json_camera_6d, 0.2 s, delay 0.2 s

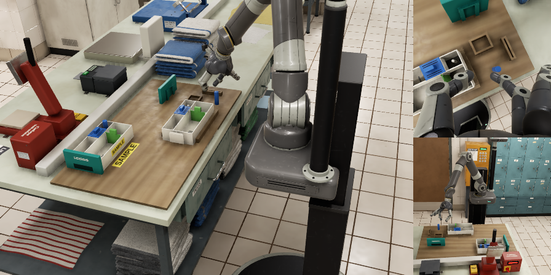R 18 -222 2007, -25 57 78, 75 -40 53, 35, tips 0 -30 176, 30 122 159, 0 28 178, -30 124 157. Base. Camera 1946, -5 -83 -56
{"arm": {"position": [0.018, -0.222, 2.007], "rotation": [-0.619, -0.714, 0.328, 0.746, -0.404, 0.529], "gripper": 0.035, "thumb": [0.000, -0.030, 0.176], "index": [0.030, 0.122, 0.159], "middle": [0.000, 0.028, 0.178], "ring": [-0.030, 0.124, 0.157]}, "base": [0.000, 0.000, 0.000]}

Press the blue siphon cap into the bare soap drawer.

{"arm": {"position": [0.039, -0.245, 2.043], "rotation": [-0.465, -0.764, 0.447, 0.872, -0.306, 0.382], "gripper": 0.035, "thumb": [0.000, -0.031, 0.175], "index": [0.030, 0.126, 0.155], "middle": [0.000, 0.028, 0.178], "ring": [-0.030, 0.124, 0.158]}, "base": [0.000, 0.000, 0.000]}
